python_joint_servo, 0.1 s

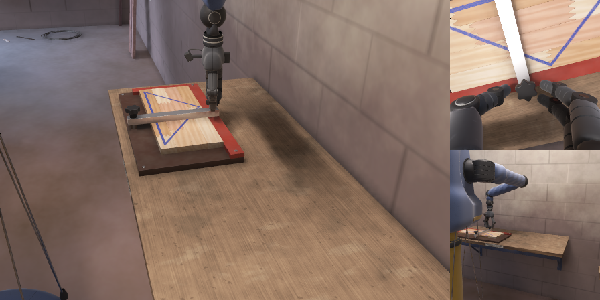R joints 88 17 -107 91 -71 -3 100, 774 15 910, 2 2 -100, 45 89 2, 54, tips 0 -40 176, 15 38 177, -15 36 177. Torso joints 822. Base. Camera 203 -1236 1475, 39 79 -48, 90 -43 2
arm.servo_j([1.541, 0.304, -1.868, 1.583, -1.245, -0.052, 1.739])
arm.gripper.move(0.054)
arm.move_thumb(0.000, -0.040, 0.176)
arm.move_index(0.015, 0.038, 0.177)
arm.move_middle(-0.015, 0.036, 0.177)
torso.move(0.822)
base.move(0.000, 0.000, 0.000)

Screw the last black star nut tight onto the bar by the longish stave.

arm.servo_j([1.542, 0.304, -1.867, 1.583, -1.246, -0.051, 1.740])
arm.gripper.move(0.056)
arm.move_index(0.015, 0.039, 0.177)
arm.move_middle(-0.015, 0.038, 0.177)
